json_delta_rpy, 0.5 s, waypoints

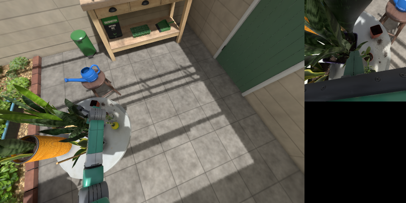R 399 438 827, 14 61 -78, 99 -15 6, 0. Camera 256 3 1528, 36 2 -93, 5 -100 0

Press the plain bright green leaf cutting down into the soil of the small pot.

{"arm": {"position": {"x": 9.4, "y": -5.2, "z": 2.2}, "grip": 0.04}}
